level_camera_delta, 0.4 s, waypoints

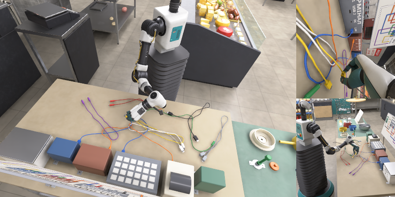R -64 853 579, -64 70 30, -43 0 -90, 5, tips 14 32 125, 16 59 126, 7 45 64, -10 43 56, -22 41 52. Base. Camera 910, 5 75 66, 100 -7 0

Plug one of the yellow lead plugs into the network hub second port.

R501499500500500500495t501513496i502488496m500500500r500500500l501500500 B499496498
